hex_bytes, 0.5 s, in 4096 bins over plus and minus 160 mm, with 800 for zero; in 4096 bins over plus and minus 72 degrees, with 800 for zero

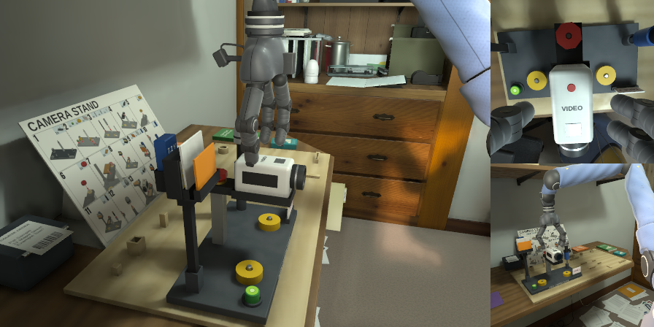R 32 208 588, 1 100 2, 39 -2 92, 79, tips 0 -52 176, 15 50 178, -15 50 178. Base. Camera 461, 0 39 92, 100 0 0

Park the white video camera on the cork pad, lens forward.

99D70972580D7EFB487A4800800800800800800800800800800800800
